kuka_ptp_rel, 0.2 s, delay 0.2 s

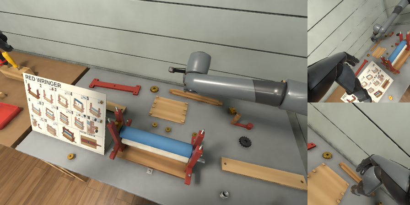R joints 64 57 -78 104 40 -68 86, 645 -158 189, -1 0 -100, 98 -22 -1, 44, tips 17 16 124, 26 77 125, 6 77 125, -15 77 121. L joints 3 77 53 128 113 -104 8, 370 349 524, 1 -1 -100, -82 57 -1, 96, tips 17 13 122, 29 -106 123, 6 -107 125, -18 -107 121. Torso joints 695. Base. Head 0 50. Camera 127 0 685, 64 0 -77, 0 -100 0

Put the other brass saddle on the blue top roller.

R: PTP_REL {A1 -1.68, A2 1.41, A3 -0.12, A4 -0.71, A5 -0.72, A6 -2.26, A7 5.52}
R: GRIP(44.1)
L: PTP_REL {A1 -0.05, A2 -0.07, A3 -0.03, A4 0.09, A5 -0.06, A6 0.04, A7 0.00}
